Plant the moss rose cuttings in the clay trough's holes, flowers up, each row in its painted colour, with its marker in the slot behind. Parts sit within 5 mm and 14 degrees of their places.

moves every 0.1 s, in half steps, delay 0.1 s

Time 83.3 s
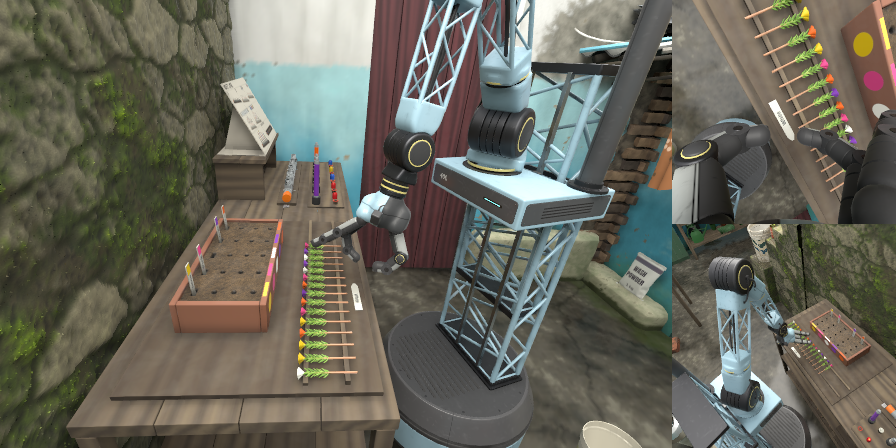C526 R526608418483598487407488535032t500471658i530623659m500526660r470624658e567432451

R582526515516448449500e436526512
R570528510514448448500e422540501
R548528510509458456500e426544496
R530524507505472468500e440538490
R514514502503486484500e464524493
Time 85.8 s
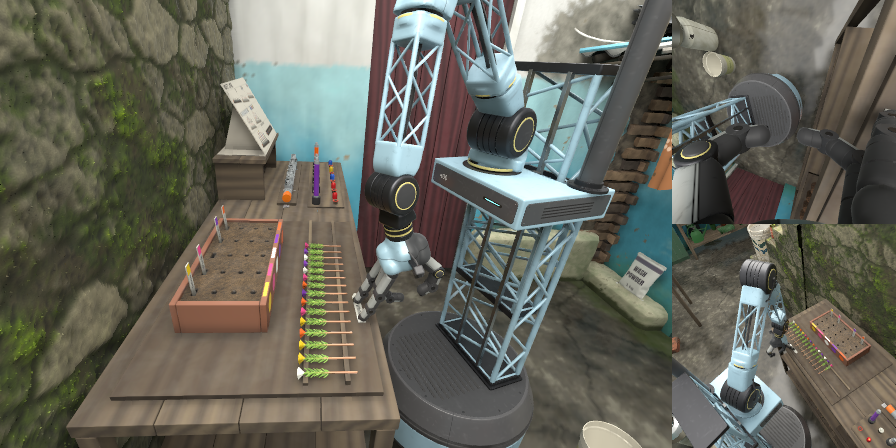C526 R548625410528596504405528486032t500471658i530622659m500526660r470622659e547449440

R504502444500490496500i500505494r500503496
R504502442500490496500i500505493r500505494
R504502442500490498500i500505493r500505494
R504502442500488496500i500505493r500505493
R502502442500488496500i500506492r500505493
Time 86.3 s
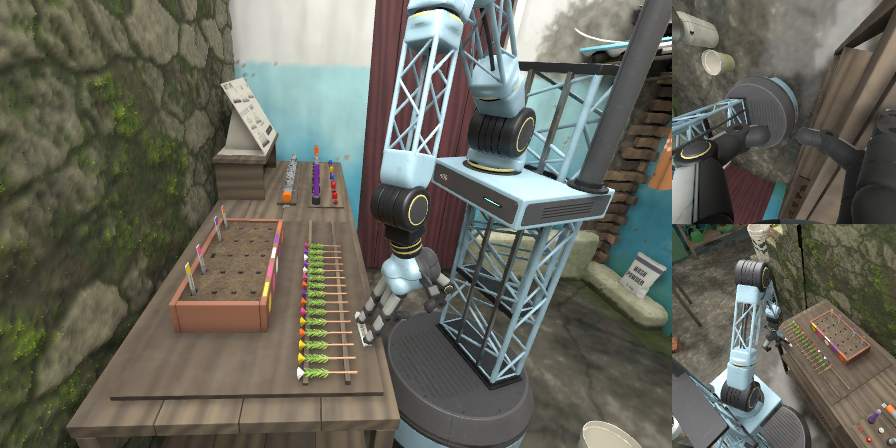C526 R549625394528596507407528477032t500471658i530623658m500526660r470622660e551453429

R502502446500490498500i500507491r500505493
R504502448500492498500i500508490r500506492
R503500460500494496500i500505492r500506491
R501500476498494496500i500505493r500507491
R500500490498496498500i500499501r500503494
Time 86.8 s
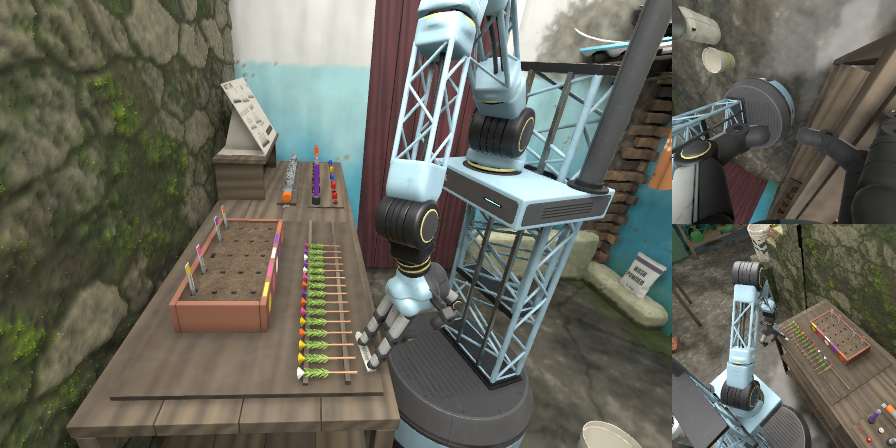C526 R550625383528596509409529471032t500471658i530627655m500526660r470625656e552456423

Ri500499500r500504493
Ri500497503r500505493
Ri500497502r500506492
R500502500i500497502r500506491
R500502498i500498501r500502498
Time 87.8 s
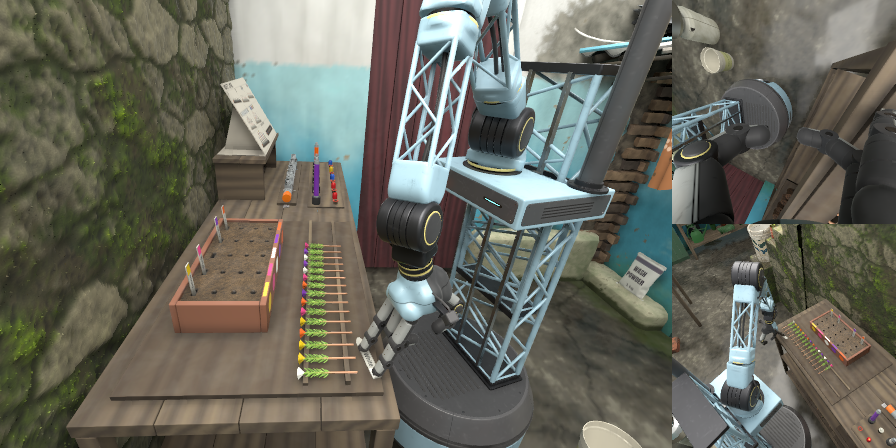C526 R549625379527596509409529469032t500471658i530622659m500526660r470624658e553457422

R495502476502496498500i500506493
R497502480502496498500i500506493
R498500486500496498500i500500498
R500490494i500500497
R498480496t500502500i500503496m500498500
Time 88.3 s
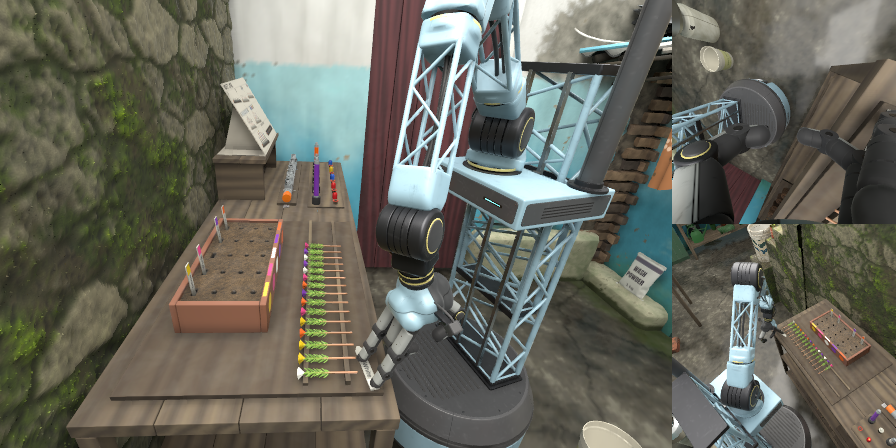C526 R549625375527596510410529466032t500471658i530621660m500526660r470623658e553458420

R484472487498498504500i500503497m500498499r500501499
R465470475496498512500i500502499m500498499r500499501
R441484460491496524500i500504496m500499500r500502498
R422502449489496530500i500503497m500498500r500502498
R416516443489496530500i500499500r500500499
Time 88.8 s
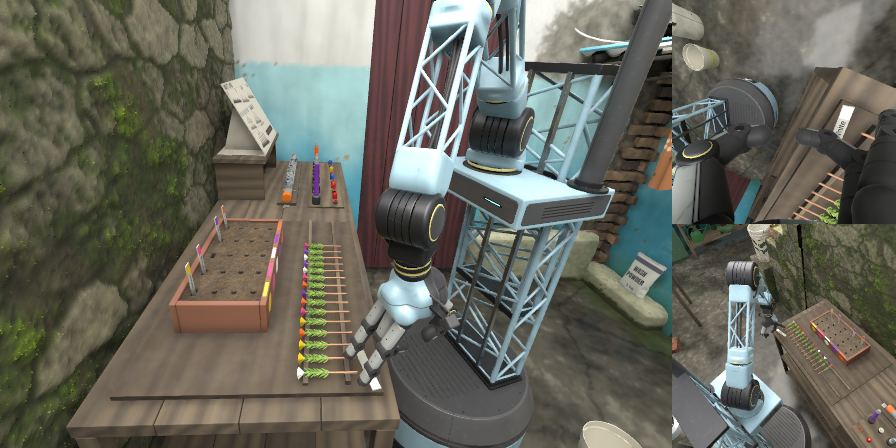C526 R537620367513599505408514463028t500473658i530623658m500524660r470622659e559455419

R418522445489496526500t500501500i500502498m500500501r500503497
R435524456493496518500r500505496
R455522470i500503498r500505496
R478514485498500504500r500504496
Rr500501499
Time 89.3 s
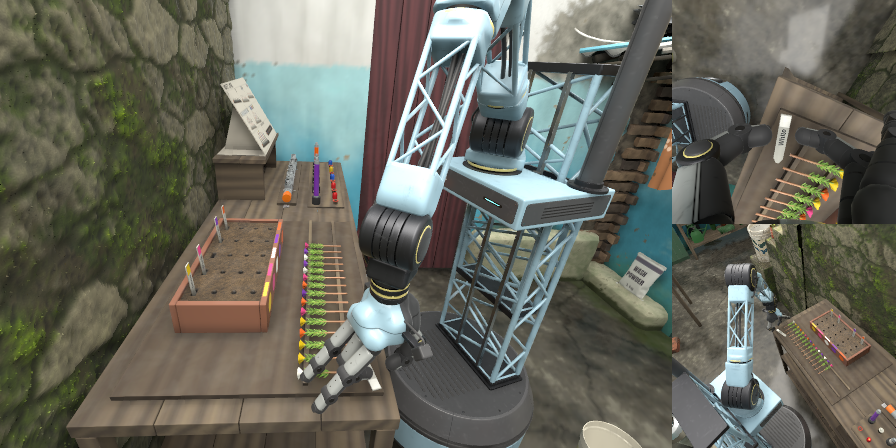C526 R522625356501600500408501461027t500473658i530625656m500524661r470624658e558462412

R500500502r500501499
Rr500503497
hold
hold
R500508502500502500500
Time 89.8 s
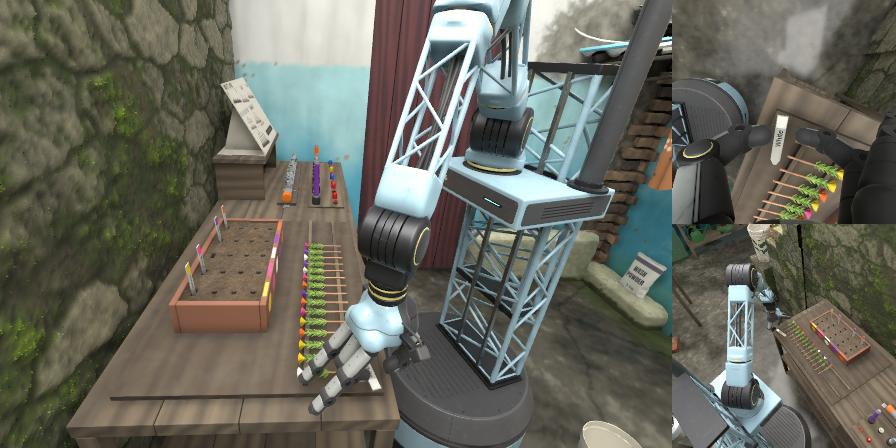C526 R522625357500600500408500461027t500473658i530625657m500524661r470622659e558462412

R500522502
R500534502500502500500
R500536502r500504496
R500530502
R500522500
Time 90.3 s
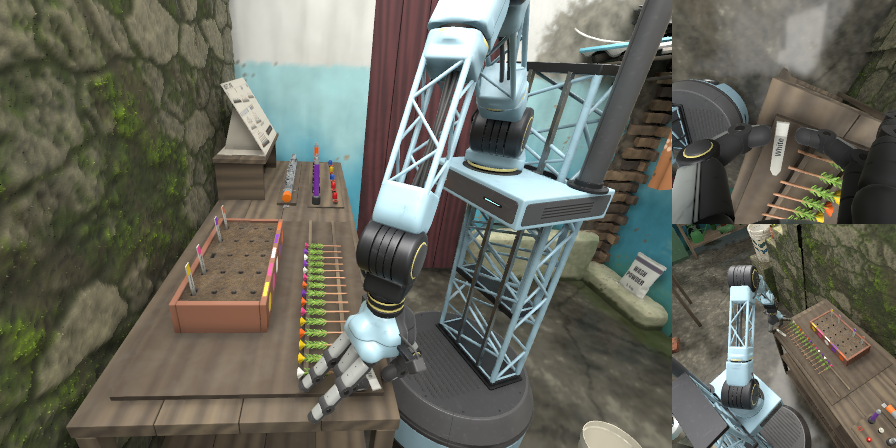C526 R522633357500600500407500462027t500473658i530625657m500524661r470622659e556466409

R500510500
R500504500
Rm500501500
Rt500502500m500498500r500503498
Rt500505500m500496500
hold
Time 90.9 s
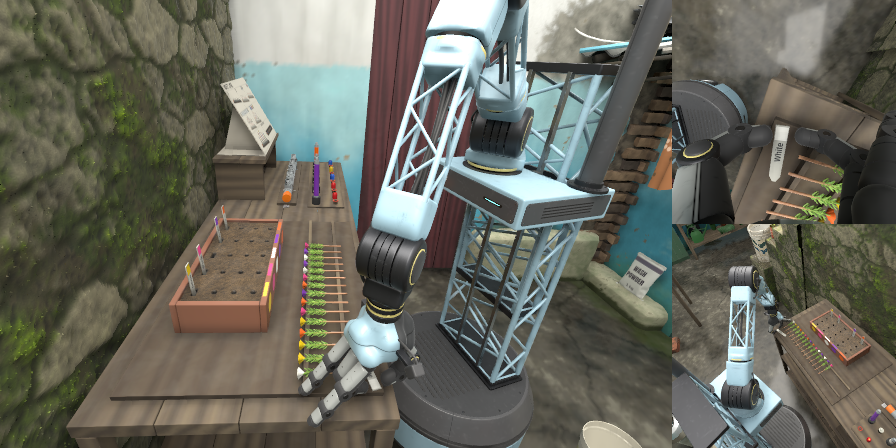C526 R522634357500600500407500462026t500474658i530625657m500523659r470623658e556467409

Rm500496501
Rt500503500m500496501
Rt500503500m500496501
Rt500503500m500496500
Rt500504500m500496500
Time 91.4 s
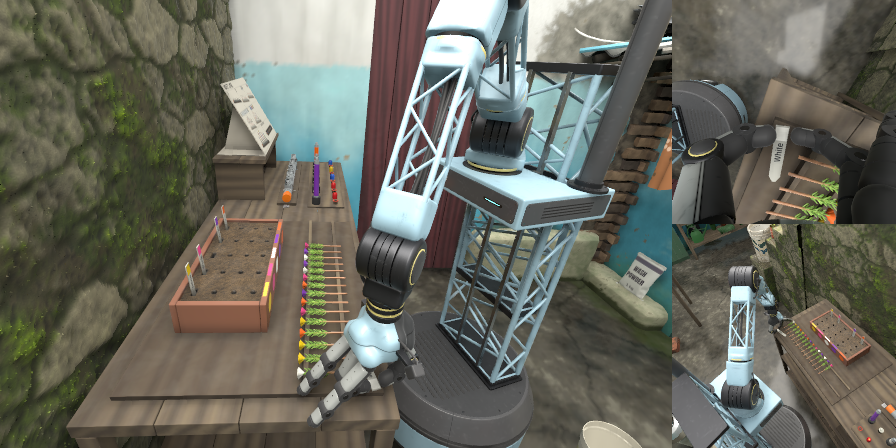C526 R522634357500600500407500462015t500479658i530625657m500517660r470625657e556467409

Rm500496500
Rt500504500m500496501
Rt500499500m500499500
Rt500501499i500497502m500497498r500496504
Ri500494505r500493506
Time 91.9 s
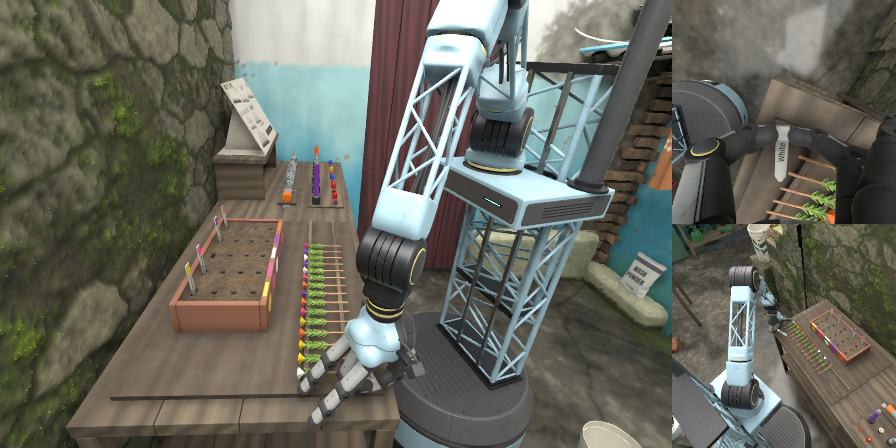C526 R522634357500600500407500462011t500480658i530624658m500514660r470624657e556467409

Rt500503499i500493506m500496498r500493506
Ri500492506m500496499r500493506
Ri500492506r500492506
hold
R502502502i500493505r500495504
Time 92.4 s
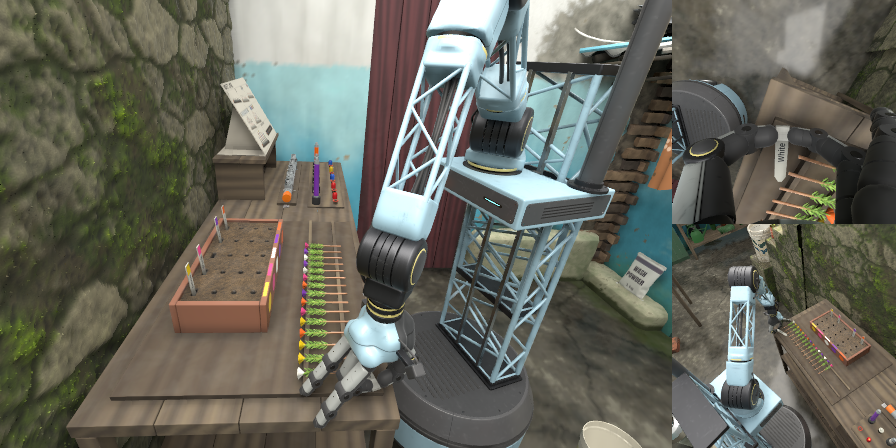C526 R522634357499600500407499462010t500481658i530613666m500514660r470619662e556467408

R506498502t500502499i500495503m500497498r500493505
R510492502i500497502
R518482501i500500499r500496503
R522472503498502500500i500504497m500498499r500497502
R514454506490506506500i500505497
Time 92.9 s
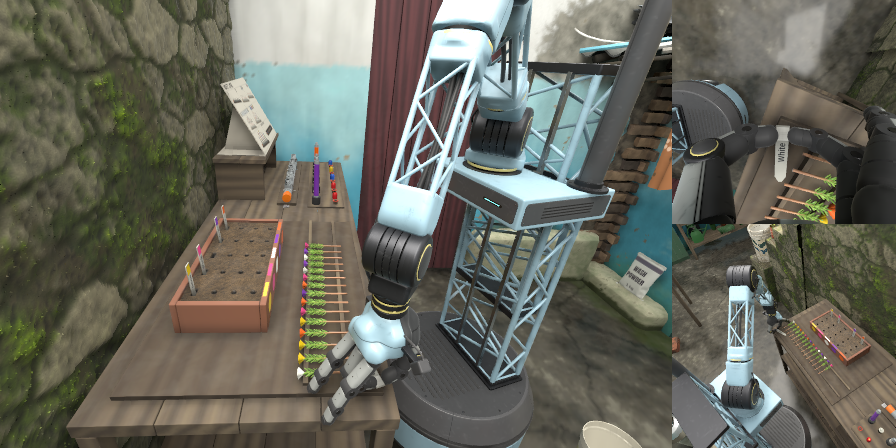C526 R525631357499600499407499462011t500481658i530609668m500515660r470614666e559464410

R499440516480512513500i500505497r500500499
R477434529467520523500r500502499
R459436543459526529500
R438438558457532531500
R424440569457534531500i500501499r500501499
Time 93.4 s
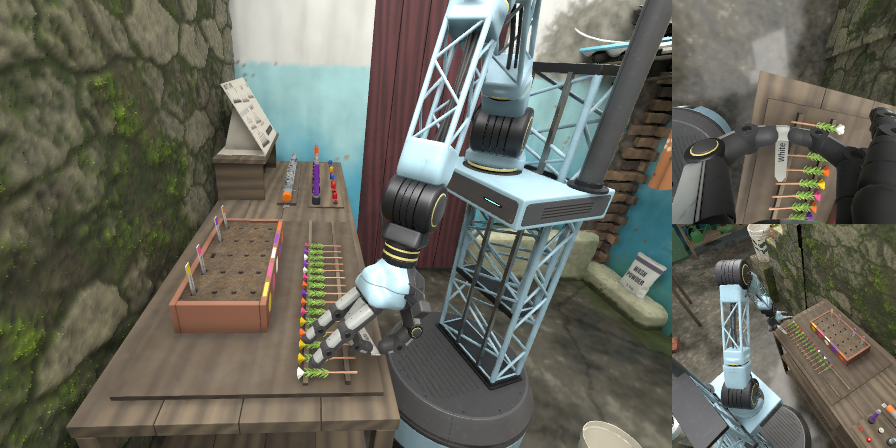C526 R517614365476593473405472485011t500481658i530614665m500515660r470615665e567446424

R415446573459536529500r500504497
R411450573461538527500
R409456573463540525500r500501499e475494533
R407462575463540523500r500501499e469504523
R407464575463542521500e459514521
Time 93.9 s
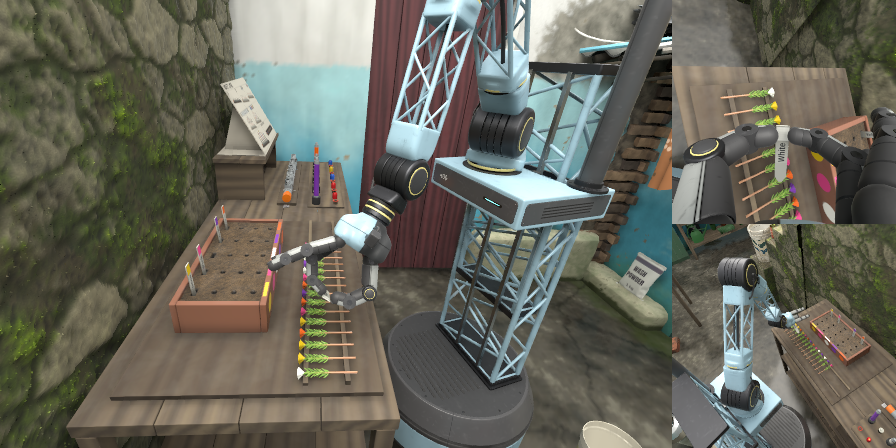C526 R493600384444571457417453531011t500481658i530615665m500515660r470618663e561442436

R405466575461544521500r500499500e451520516
R405470575459546521500e446528510
R405474573457546521500t500501500r500497502e440536506
R404474571455546520500e436544502
R401476573453546522500e432552500
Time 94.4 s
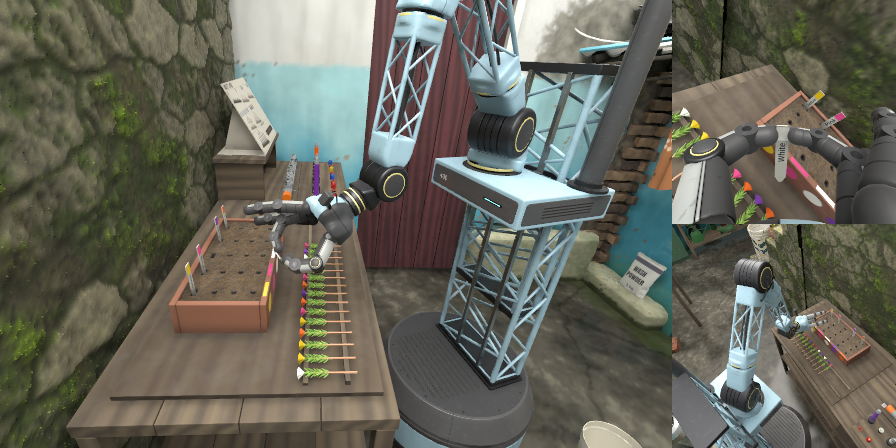C526 R468591404418544464447462576011t500481658i530615664m500514660r470616664e547448441

R402480571451548526500
R404484571449548528500
R404486569451544530500
R404488569455538530500
R404494571469526523500
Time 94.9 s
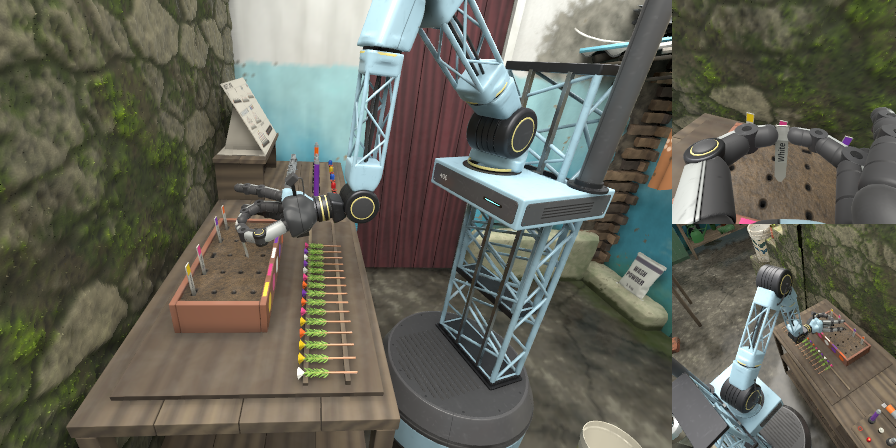C526 R442585424401511489488493599010t500481658i530615664m500514660r470616664e529464442

R403500573484514513500
R420506561e465528527
R442514544
R469512519
R488506508
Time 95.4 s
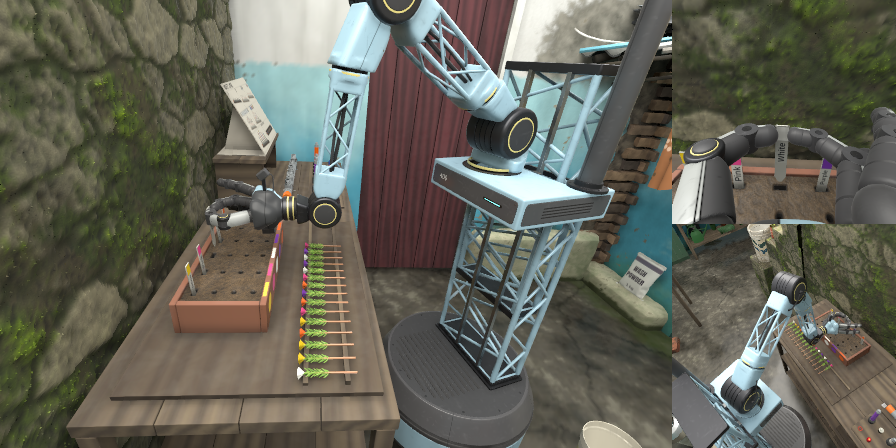C526 R424586438400504494494500600010t500481658i530615664m500514660r470616664e520471448

hold
hold
hold
hold
R502510498
R502518498
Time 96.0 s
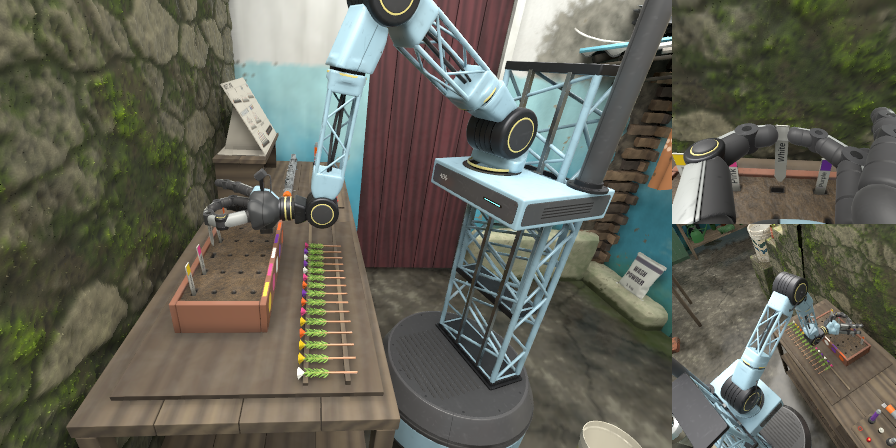C526 R424587438400504494494500600010t500481658i530615664m500514660r470616664e520472448

R500526498498500500500
R500528498
R500534498
R500540500
R500540500
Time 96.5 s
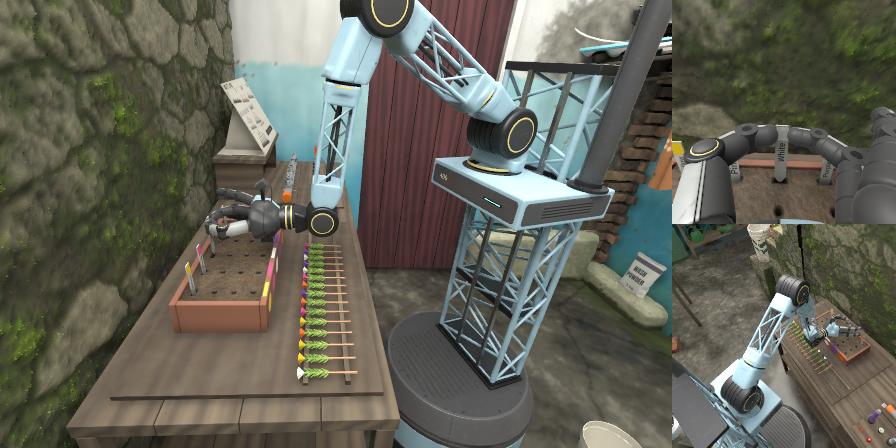C526 R424594437400504494494501600010t500481658i530615664m500514660r470616664e515479447

R500538500
R500528500
R500520500
Rm500499500
Rt500499500m500501500
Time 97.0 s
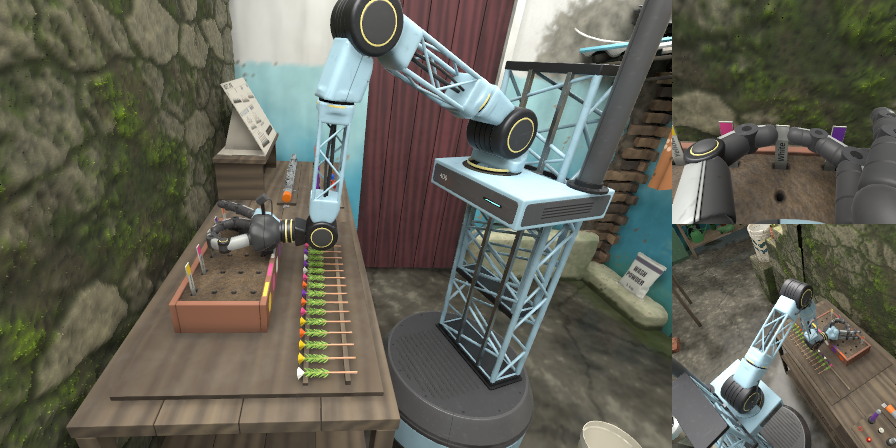C526 R424602437400504494494501600010t500481658i530615664m500514660r470616664e512485446

hold
Rt500498500m500502500
Rt500496500i500504497m500505500r500504497
Rt500493500i500507495m500508500r500506495
Rt500491500i500508494m500510500r500507494
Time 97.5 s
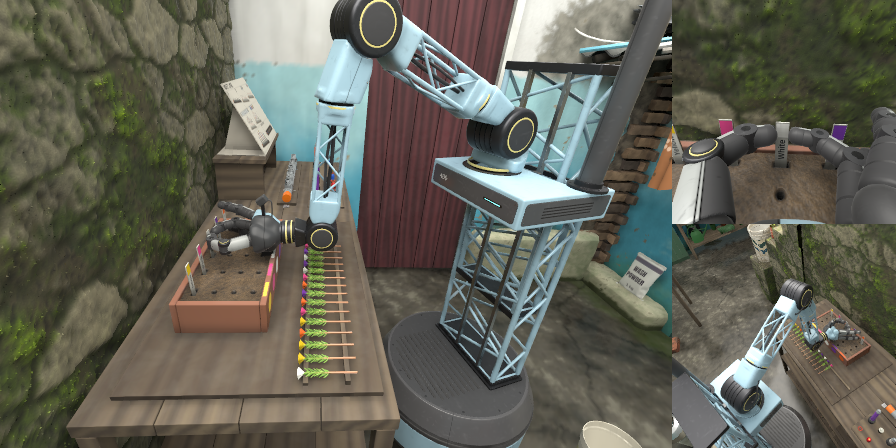C526 R424602437400504494494501600016t500478658i530617663m500517660r470617663e512485446

Rt500494499r500506495
Ri500503497
Rt500499500
hold
hold
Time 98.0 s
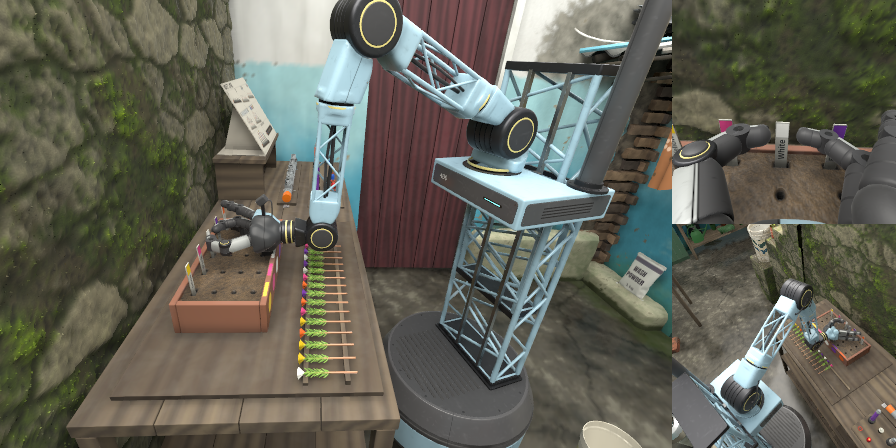C526 R424602437400505494494501600032t500471658i530624657m500526660r470624657e512485446

hold
R510498502
R524494503
R540478503e516478491
R550464502
R548458502500500502500
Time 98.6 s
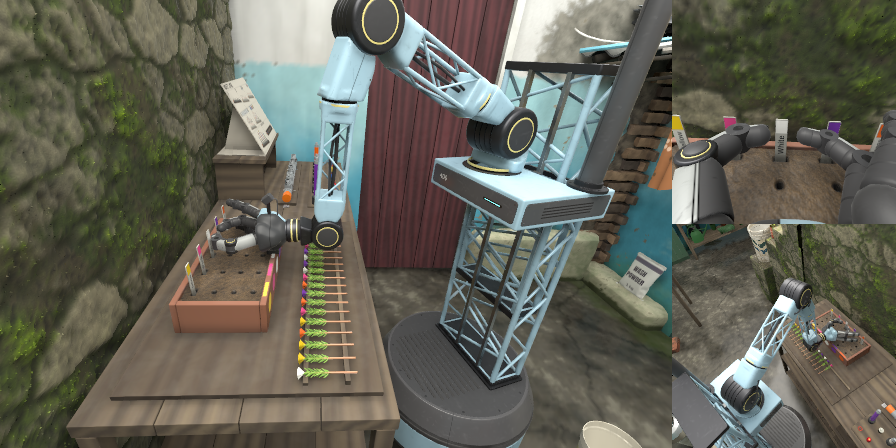C526 R429601438400505494494501600032t500471658i530624657m500526660r470624657e514483445

R538466503
R518480503
R506494500
hold
hold
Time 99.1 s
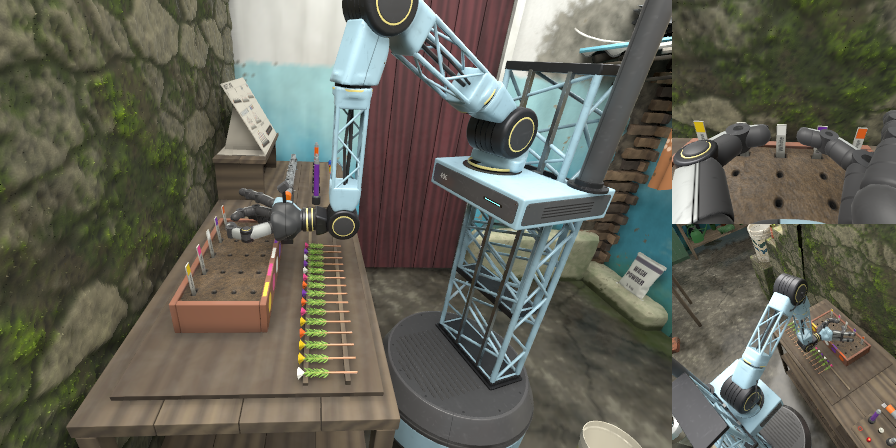C526 R437594438400504494494501600032t500471658i530624657m500526660r470624657e518476445

Rm500501500
Rt500493507m500508507
Rt500476517m500527517
Rt500453520m500549519
Rt500447513m500555511
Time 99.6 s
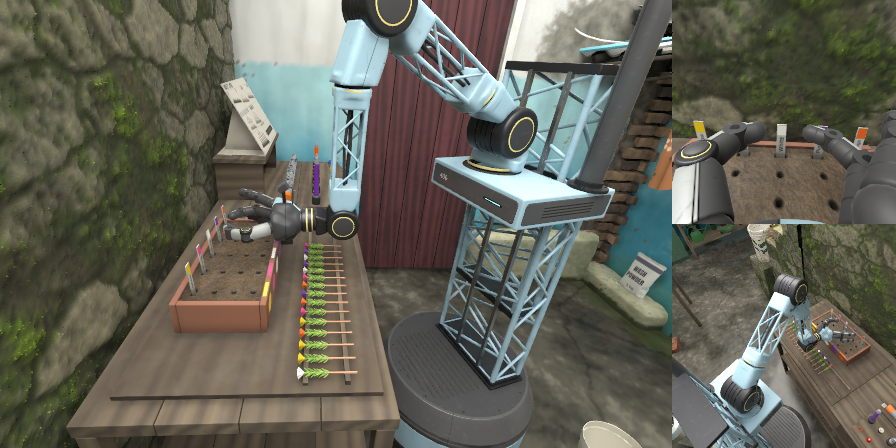C526 R437594438400504494494501600060t500459669i530624657m500542672r470624657e518476445

Rt500461504
Rt500479498m500519497
Rt500489497
hold
R500498500498500498500t500498498m500499500
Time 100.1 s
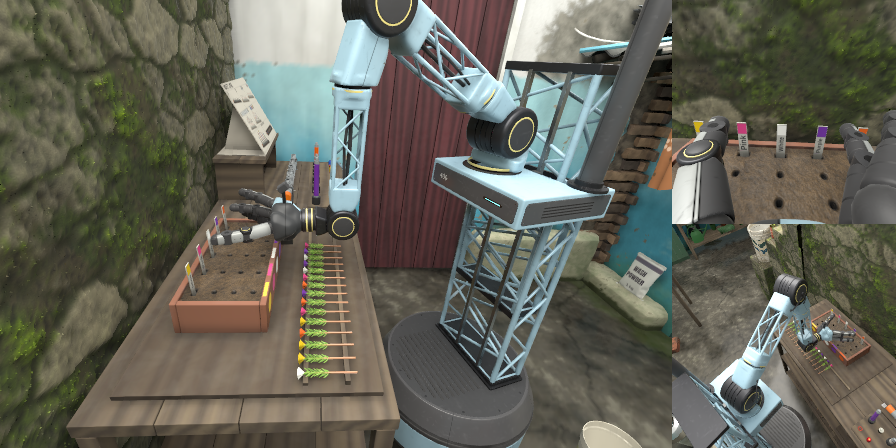C526 R437594438400504494494501600152t500409677i530624657m500590678r470624657e518476445

R504496500496498488500t500503499m500495500
R510492500493494474500t500507499m500492500
R520488503491492462500t500509500m500490500
R530486503492490456500t500511500m500490500
R540486501492490452500t500510500m500489500
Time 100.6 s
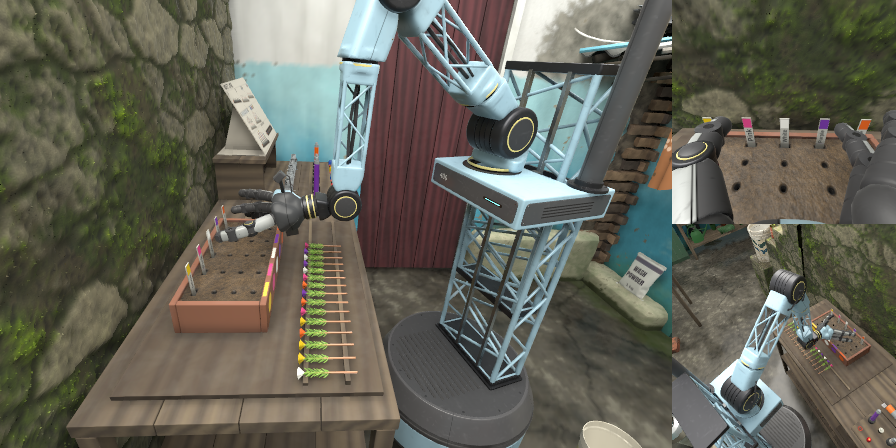C526 R441592438404527488490509599137t500419676i530624657m500579678r470624657e526460455

R554486500494490450500m500489500
R564486500496492448500t500506500m500489500
R574488501500492446500t500505500m500496500
R582490499502492446500t500507500m500496500
R588492499504494446500t500507500m500497500
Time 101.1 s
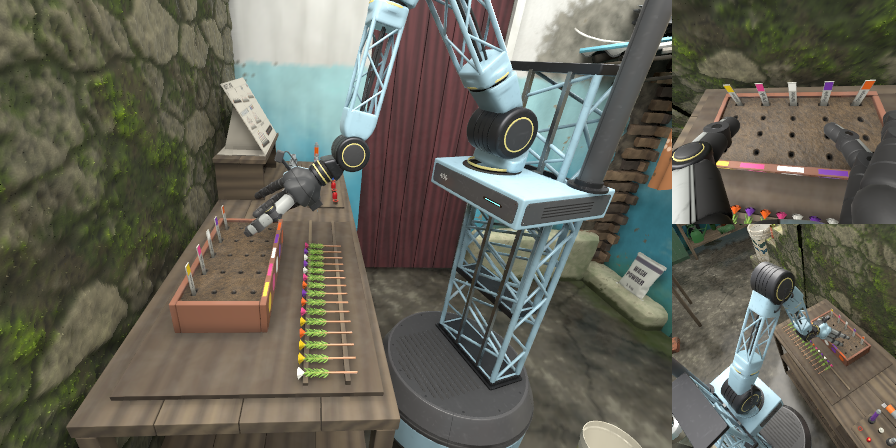C526 R459590438427565481490517598115t500428677i530624657m500567678r470624657e547437470

R590492497506494446500t500497500i500498502m500496500r500498502
R590494497510494446500t500497499i500501500m500499500r500501500
R588498495512496446500t500500499m500499500
R584500493512496446500t500505499
R578502493514496446500t500503500i500499501m500498500r500499501e529496465
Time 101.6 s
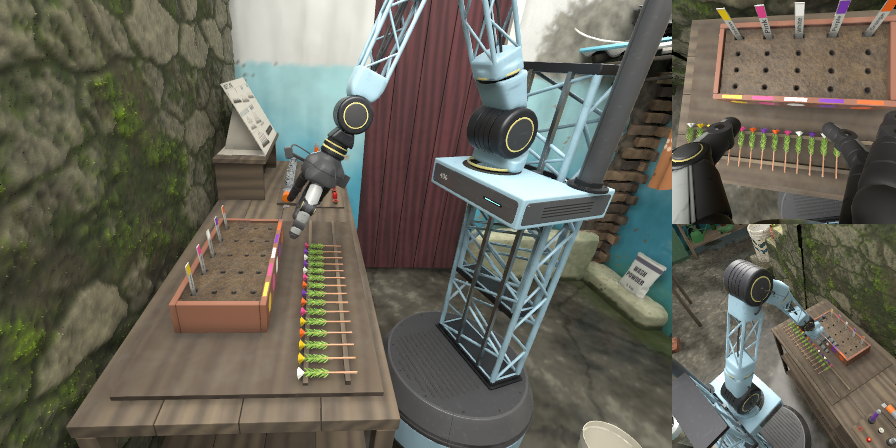C526 R483590437465592485493514599110t500430676i530624657m500564678r470624657e565428469

R570502496516496445500t500502500i500498502m500496500r500498502
R558506498518496443500t500503500i500501499m500500499r500501499
R546508496518496443500i500499500m500498500r500499500
R528510497516498451500i500501498m500502500r500501499
R514508496511498462500i500503497r500503497
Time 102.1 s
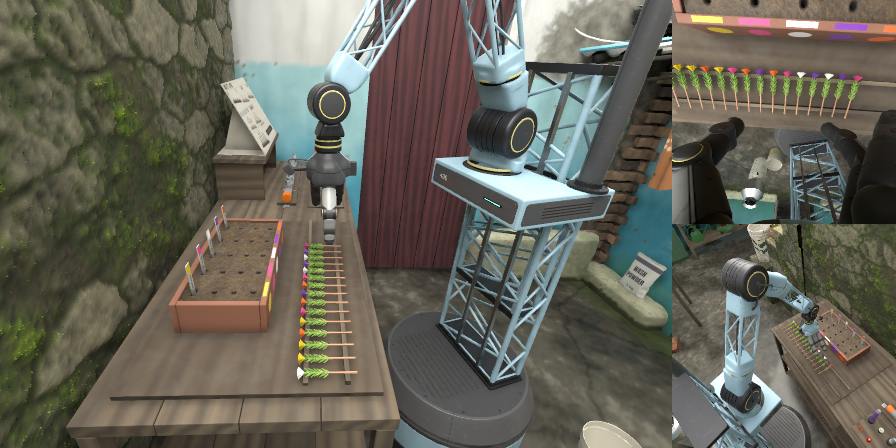C526 R499591437511599498495502600105t500434676i530620661m500562678r470621661e560432461

R504506498507498478500i500505496r500503497
Rr500504496
R500502500500500498500r500504496
Ri500501499
hold
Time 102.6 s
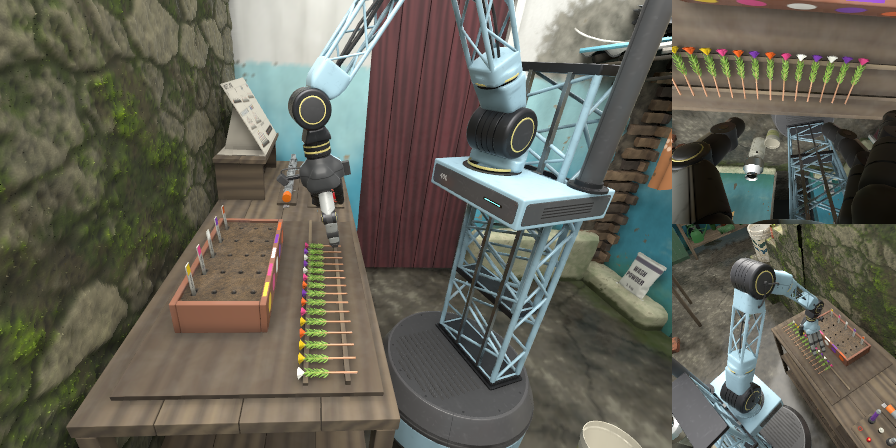C526 R500592436521598501494500600105t500434676i530625657m500563678r470621660e555435459

hold
R499502484t500503500m500497500r500503497
R495508466502498500500t500507500m500494500
R494518444504498500500t500510500m500490500
R492526430506498500500t500511500m500489500
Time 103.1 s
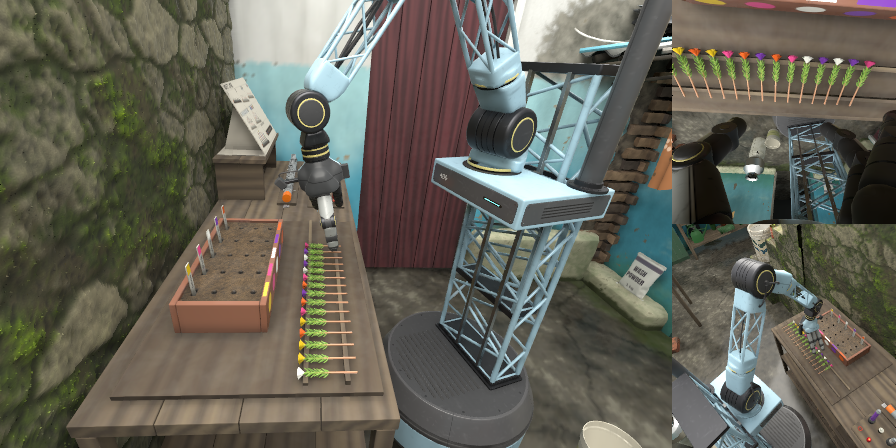C526 R499594430521598503493499600095t500439676i530625657m500558678r470620661e554438454

R493530424m500488500
R491534424502498500500t500506500m500488500
R492534428502498502500t500505500m500488500
R492534430502500502500t500506500m500488500
R494532432t500509500m500488500
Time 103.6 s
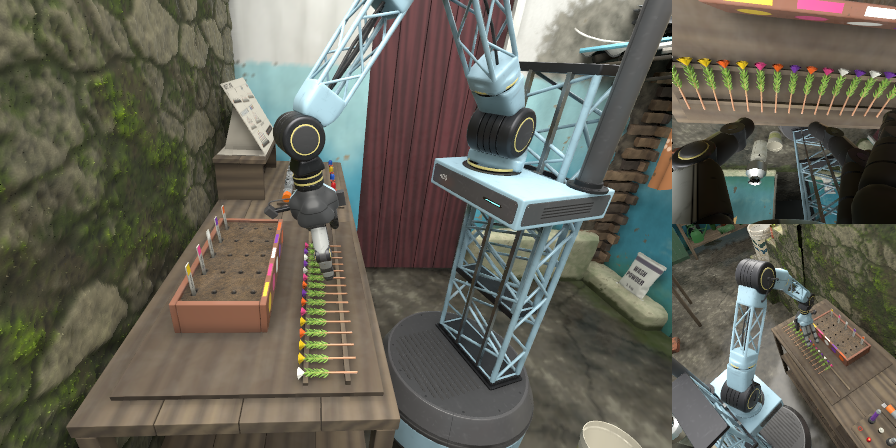C526 R497602412521598506492495600071t500448676i530624657m500542678r470620661e550445443

R492532438500500500500t500511500m500488500
R494532442502498500500t500512500m500488500
R494530444t500512500m500488500
R496528446t500512500m500488500
R494528450500500502500t500512500m500495500
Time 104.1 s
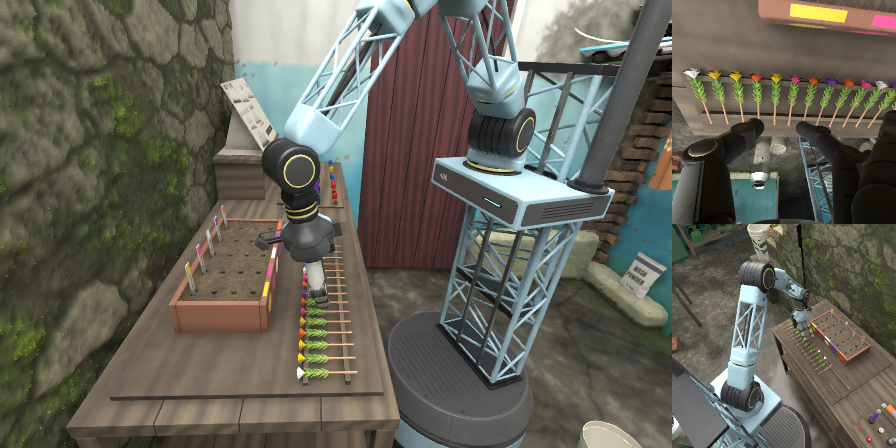C526 R495611395521597508491493599036t500464676i530624657m500523678r470620661e545457430

R496526454t500512500m500495500
R496526456t500512500
R495524460t500501500i500498501m500495499r500503497
R495522464t500501500i500500499m500499500r500504496
R497520470t500502500i500501499
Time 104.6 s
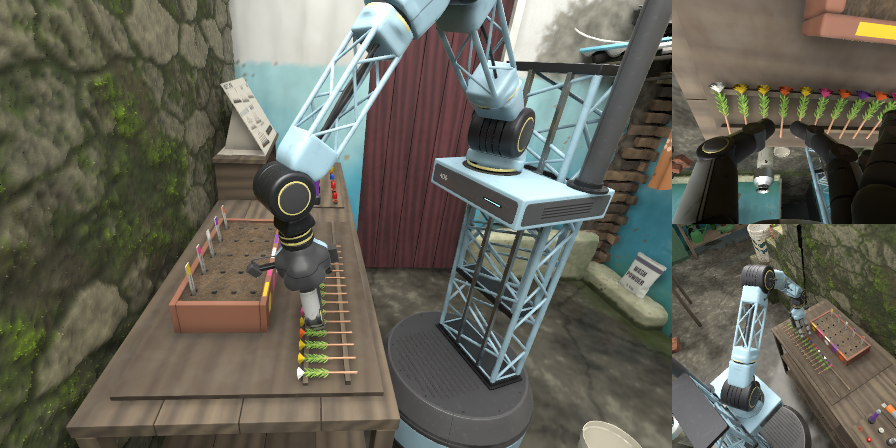C526 R494617384520598509491493599019t500475676i530623658m500518678r470620661e544463423

R499518476t500502499i500501499m500499499
R499514482t500503499i500498502m500498499r500503497
R498510486t500502500i500500501m500501500r500505495
R498508492t500501500m500499500r500505495
R500506494i500497503m500499500r500504497
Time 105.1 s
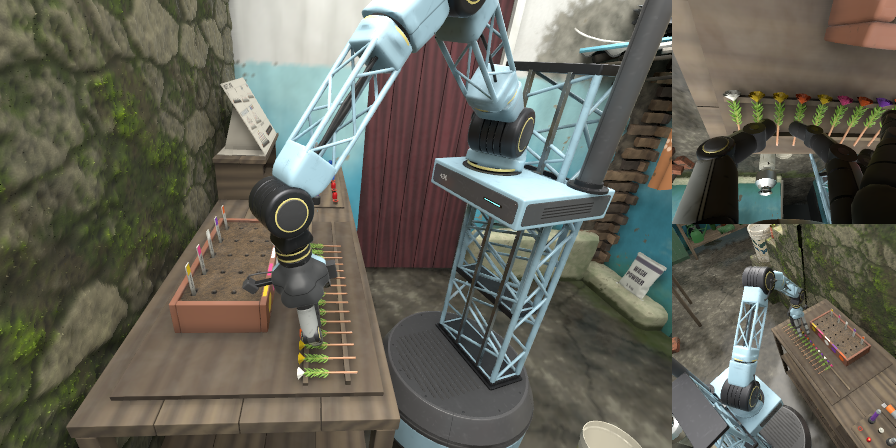C526 R493621378520598508491493599017t500477675i530624658m500517677r470619662e543468419

R500504496t500501500i500494505r500502498
R500502498
Rt500502501i500503497m500502501r500504496
hold
R500500498t500501500
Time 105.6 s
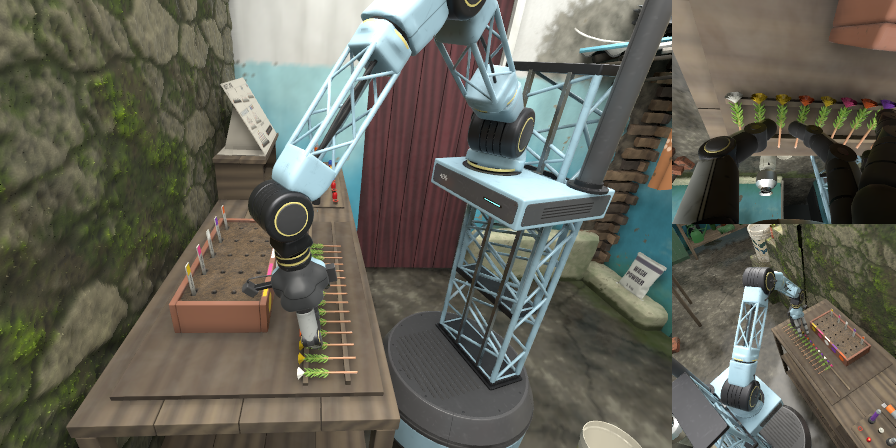C526 R493622378520598508491493599015t500479676i530622659m500517678r470623658e542469418

hold
R500500500m500501500
hold
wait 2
R504514502502492500500e492508500
R508526502502486500500e490514496
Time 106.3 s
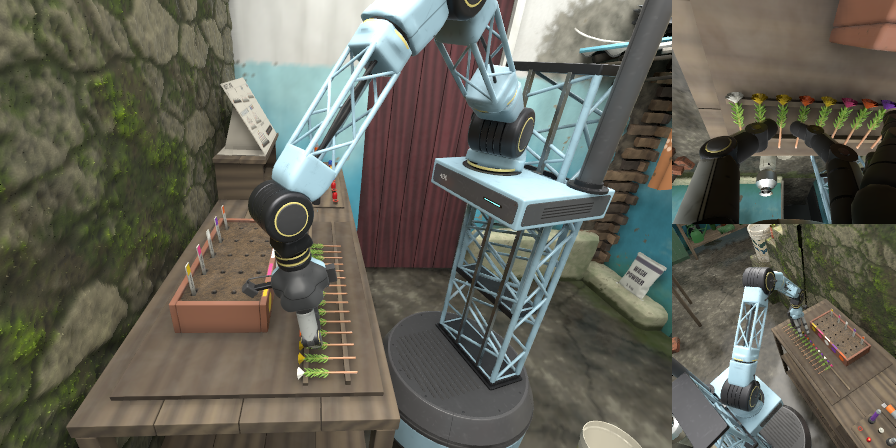C526 R493622378520598508491493599016t500479676i530624657m500518678r470624657e542469418

R506530502500490500500e492516492
R504524500
R502516500
R500512500
hold
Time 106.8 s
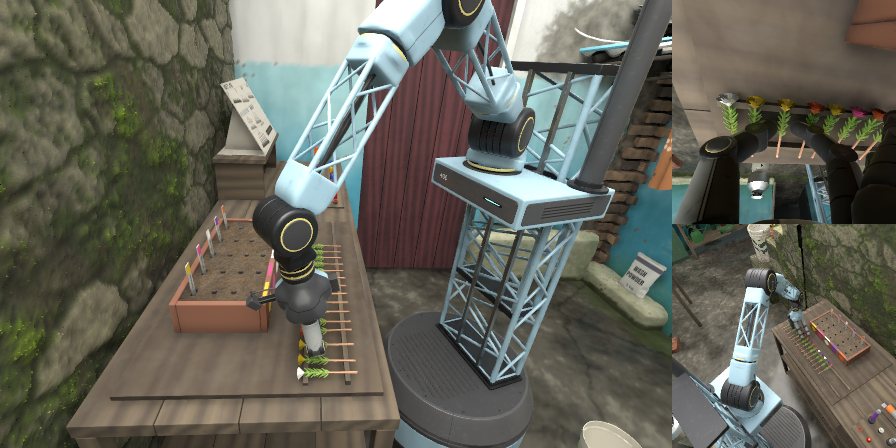C526 R494628378520598510485493599016t500479676i530624657m500518678r470624657e540473417

R500504502
Rt500501501m500498500
Rt500504501m500495500
hold
Rt500501500m500498499
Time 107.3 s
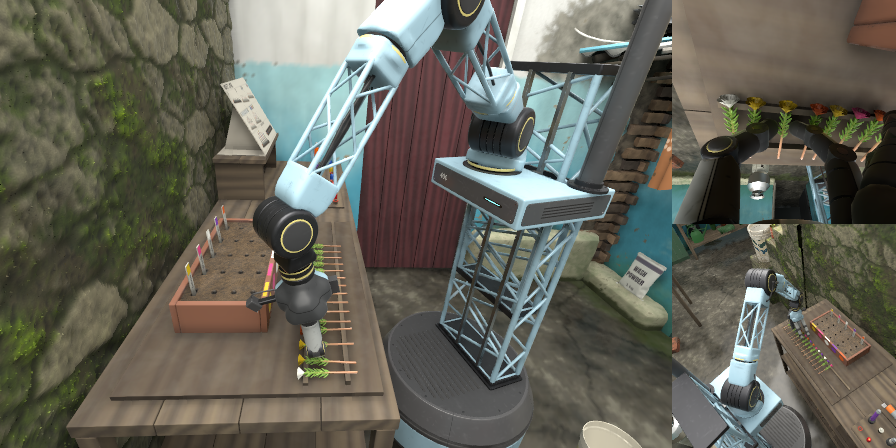C526 R494628377519598509485494599011t500481676i530624657m500516679r470624657e540473417

Rt500502499i500497503m500497498r500497503
Rt500503499i500495504m500496499r500495504
Ri500494505m500496499r500494505
Ri500494505r500494505
hold
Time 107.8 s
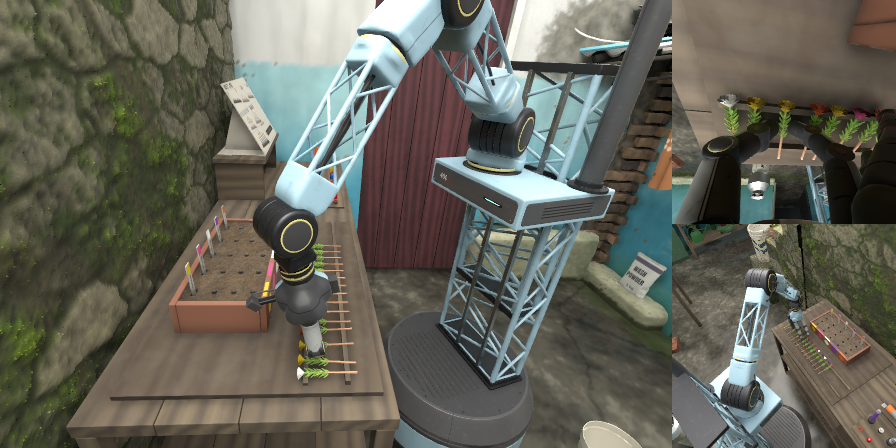C526 R494628378519598509485494599010t500481676i530619662m500515678r470619662e540473417

R500502504r500497502
R500490504500500502500i500498501
R498474504498500506500
R490446506487500520500e548440514
R482428513479502531500e571412524
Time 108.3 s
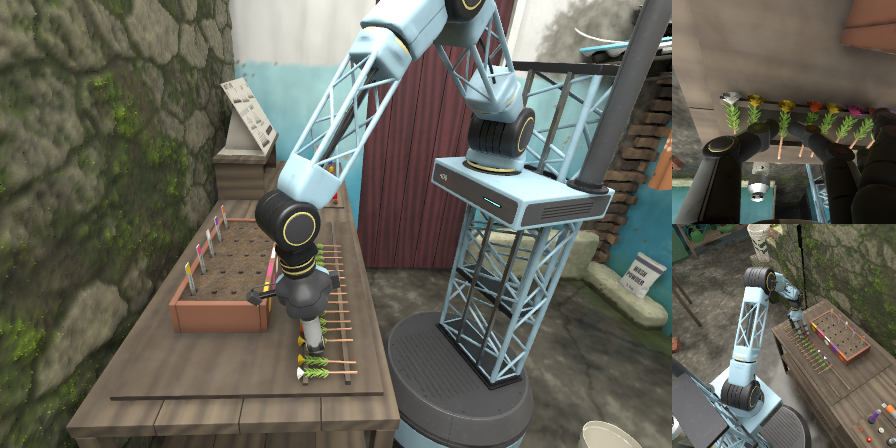C526 R493623378513599506485496599009t500482676i530615664m500515678r470615664e545467419

R463416521471504541500e566402550
R443416530466504547500e543408576
R423424537468504549500e521424589
R417430539470504549500e501444590
R409442541474504549500
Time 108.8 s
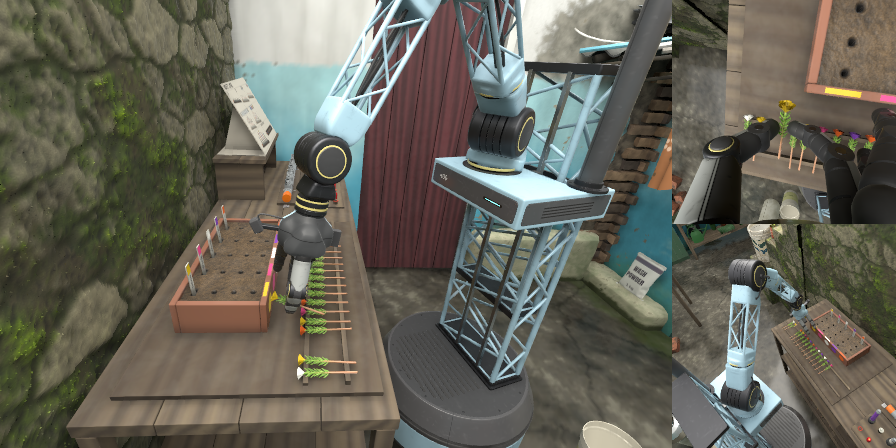C526 R477602385473594479485518597009t500482676i530615664m500515678r470616664e554445438

R403448543478504551500
R401458541484504555500
R401466539488506560500
R409480535496510560500
R417490529506516562500
